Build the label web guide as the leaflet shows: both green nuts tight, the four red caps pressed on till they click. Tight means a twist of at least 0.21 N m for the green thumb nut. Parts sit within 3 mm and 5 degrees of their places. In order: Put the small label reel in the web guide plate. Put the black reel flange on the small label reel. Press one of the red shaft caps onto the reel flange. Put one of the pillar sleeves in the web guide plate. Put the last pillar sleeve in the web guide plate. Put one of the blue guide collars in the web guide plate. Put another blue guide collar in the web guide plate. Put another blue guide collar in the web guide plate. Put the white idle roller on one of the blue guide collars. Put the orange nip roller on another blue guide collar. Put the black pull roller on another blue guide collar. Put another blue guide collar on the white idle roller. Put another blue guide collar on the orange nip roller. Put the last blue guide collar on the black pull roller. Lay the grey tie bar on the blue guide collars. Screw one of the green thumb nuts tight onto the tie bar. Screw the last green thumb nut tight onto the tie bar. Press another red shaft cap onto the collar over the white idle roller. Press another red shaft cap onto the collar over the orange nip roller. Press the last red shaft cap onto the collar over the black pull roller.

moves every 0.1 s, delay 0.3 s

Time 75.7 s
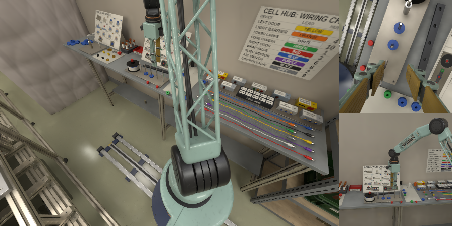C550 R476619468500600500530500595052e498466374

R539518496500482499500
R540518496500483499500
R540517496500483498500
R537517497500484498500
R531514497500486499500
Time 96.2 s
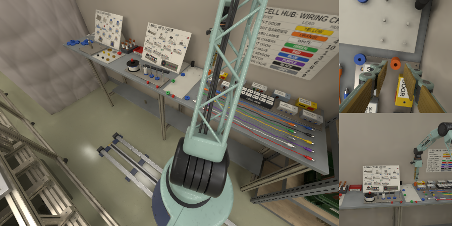C550 R573628476500600500557500582040e546476384

R499521500
R500514501
R500506500
hold
hold
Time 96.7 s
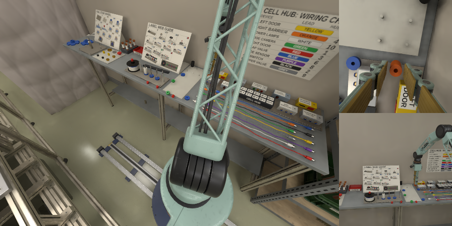C550 R573641477500600500557500582040e547481390

hold
R500500500500500500477
hold
hold
hold
hold
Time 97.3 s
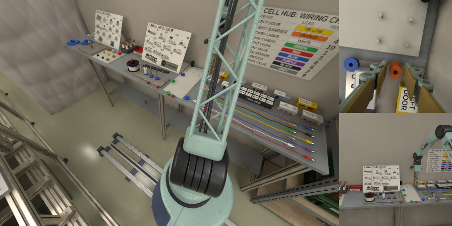C550 R573642477500600500557500582039e547481390

hold
R500494500
R500483500
R496473499
R490469499
R479473499
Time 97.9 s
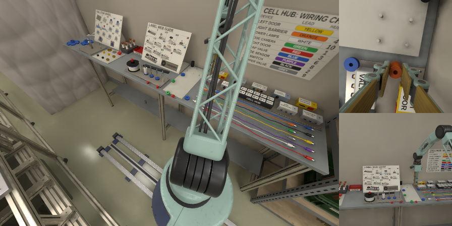C550 R573641477500600500557500582027e547480389

R467482499
R457489498
R449492498
R446491497
R445491497
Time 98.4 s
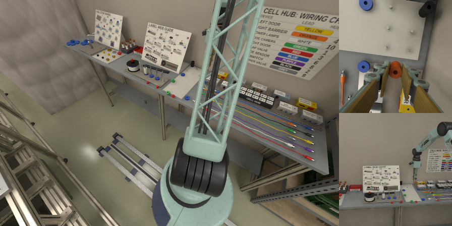C550 R563628476501600501557499582027e538473383

R445492497
R445492497
R445491497
R445491498
R445492498
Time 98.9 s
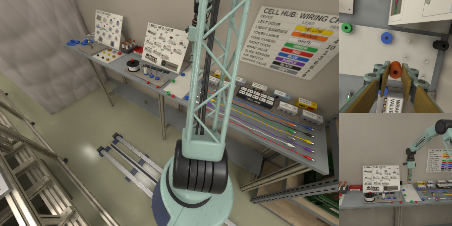C550 R534624474502600501557498582027e523469379

R445492497
R444491497
R444491498
R445491498
R445492497
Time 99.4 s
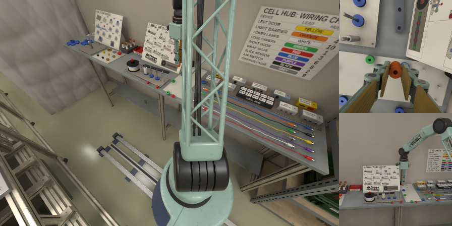C550 R508620473502600500557499582027e512467376

R445492497
R445491498
R450492498
R458495497
R470501499
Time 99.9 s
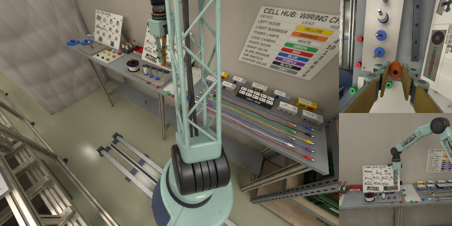C550 R479615471502600501557498582027e498466374

R482510499
R493513500
R499508500
hold
R500500500
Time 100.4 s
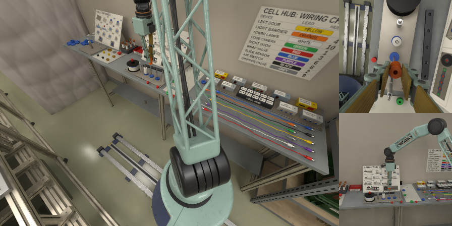C550 R459615470501600500557499582027e488469374

hold
R500502500
R500505499
R500507499
R500508500
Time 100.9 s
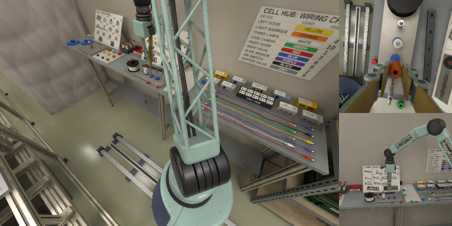C550 R459617470500600500557500582027e488469375

R500511501
R500518501
R500524500
R500527500
R500528500
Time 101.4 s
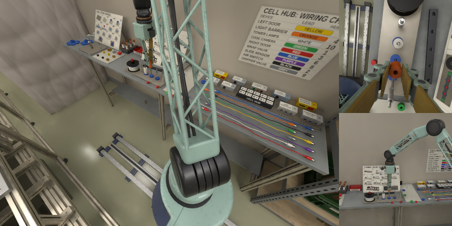C550 R459621470500600500557500582027e487471377

R500528500
R500523500
R500516500
R500507500
R500502500
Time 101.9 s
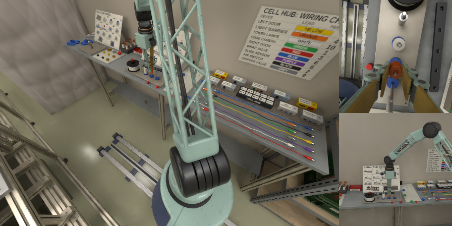C550 R459636470500600500557500582027e485476384

hold
hold
R500500500
hold
hold
hold
R500500500500500500511
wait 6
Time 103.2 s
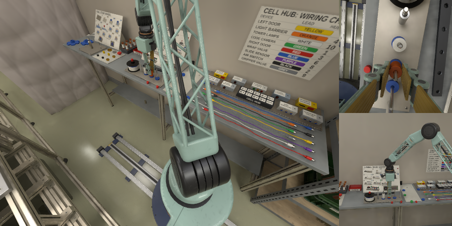C550 R459638470500600500557500582027e485477384

hold
R500496500
R500487500
R501475501
R504467501
R510465501500502500500
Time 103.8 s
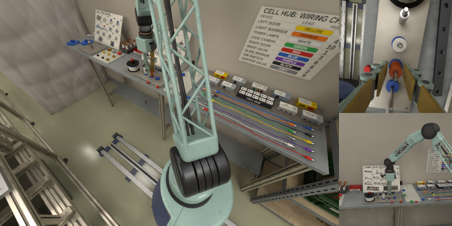C550 R459637470500600500557500582038e486476383

R522468503501506502500
R534476505502509504500
R544489507503511505500
R549499507503512504500
R552504508504513504500
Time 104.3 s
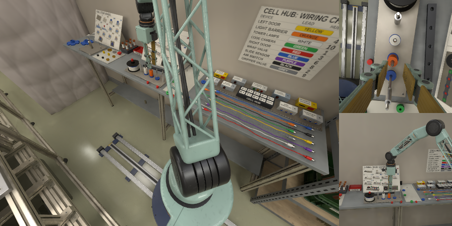C550 R465621471499600502561499579038e493468375

R552505508505513504500
R554505508506513503500
R554505508505513503500
R553505508506513502500
R553505508506513502500
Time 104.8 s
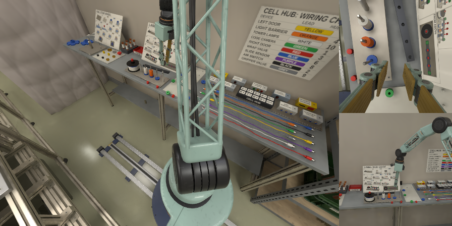C550 R491621475491599510577501563038e509465373

R552505508506513502500
R554505508506513501500
R552506510507513501500
R550505515507513501500
R545507525506513500500
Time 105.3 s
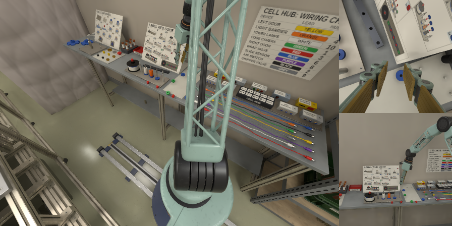C550 R519624480488597522590501543038e524464372

R537507536506513500500
R525508545507513499500
R514507546507512499500
R504506539506510499500
R501503527505507499500
